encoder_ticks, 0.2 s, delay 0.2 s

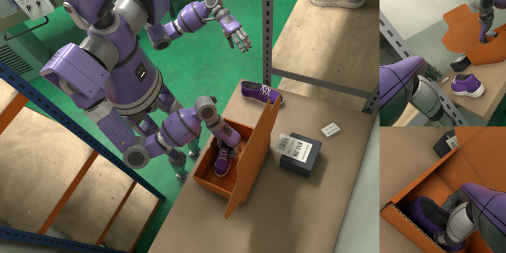R joints 38 19 -51 104 8 -98 39, 413 -76 58, -17 -26 -95, 98 8 -20, 33, tips 13 23 124, 21 71 125, 4 71 124, -12 73 121. L joints -13 9 51 119 87 -81 -64, 277 340 135, 45 -27 -85, -72 45 -53, 96, tips 15 12 123, 21 -106 124, 4 -106 125, -12 -107 122. Torso joints 537. Base. Camera 712 -428 1063, -41 32 -85, 85 48 -23
2476,2262,1471,3230,2138,935,2489,33,13,23,124,21,71,125,4,71,124,-12,73,121,1901,2153,2634,3401,3036,1123,1322,96,15,12,123,21,-106,124,4,-106,125,-12,-107,122,537,0,0,2048

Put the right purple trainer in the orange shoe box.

2473,2263,1470,3228,2137,937,2490,38,13,19,125,21,73,125,4,73,124,-12,75,121,1901,2153,2634,3402,3037,1123,1323,96,15,12,123,21,-106,124,4,-106,125,-12,-107,122,537,0,0,2048
